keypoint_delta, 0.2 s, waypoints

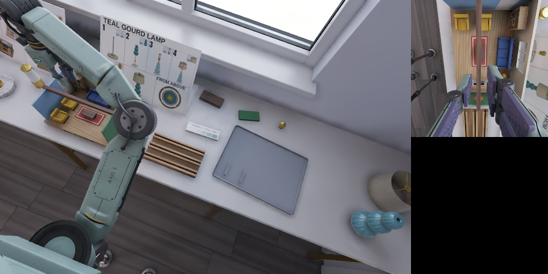R -375 642 492, 1 100 0, 34 0 94, 21. Base. Camera 911, 11 90 43, 99 -12 0

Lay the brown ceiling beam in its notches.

done
